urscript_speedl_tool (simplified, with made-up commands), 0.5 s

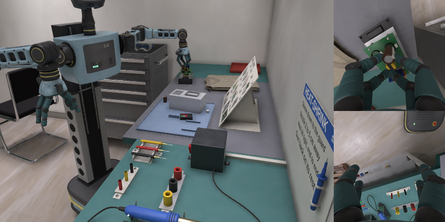R -395 382 820, 0 100 0, 60 0 80, 112, tips 19 -66 131, 19 66 131, -19 66 131, -19 -66 131. L 119 473 1840, 8 99 11, -80 0 60, 16, tips 18 14 129, 19 -17 130, -19 -5 130, -19 4 130. Base. Camera 602, -1 42 91, 100 2 0

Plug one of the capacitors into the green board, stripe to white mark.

right: speedl(in_tool([0.000, 0.000, 0.000, 0.00, 0.00, 0.00]), a=5)
right: rq_move(0)
right: set_thumb([0.000, 0.000, 0.000])
right: set_index([0.000, 0.000, 0.000])
right: set_middle([0.000, 0.000, 0.000])
right: set_ring([0.000, 0.000, 0.000])
left: speedl(in_tool([0.002, -0.001, -0.001, 0.00, 0.00, 0.00]), a=5)
left: rq_move(253)
left: set_thumb([0.000, 0.001, 0.002])
left: set_index([0.000, 0.000, -0.002])
left: set_middle([0.000, 0.000, 0.000])
left: set_ring([0.000, 0.000, 0.000])
set_base([0.000, 0.000, 0.000])
